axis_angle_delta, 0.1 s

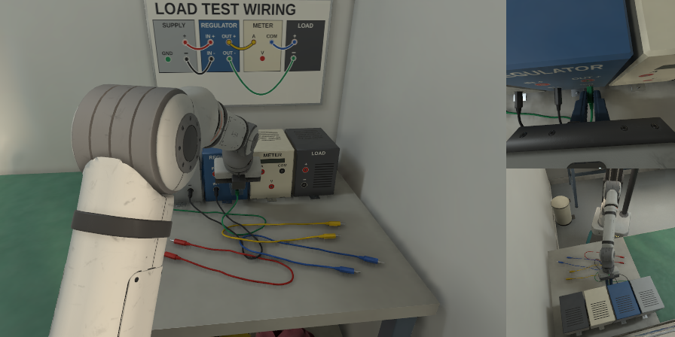R 730 119 49, 44 21 -87, 43 -90 0, 10. Base. Camera 54 -167 480, 84 30 -45, 34 -94 1

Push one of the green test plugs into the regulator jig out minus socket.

position: 1.1 0.5 0.0; rotation: 0.25 -0.97 -0.02 0.7; gripper: 0.0
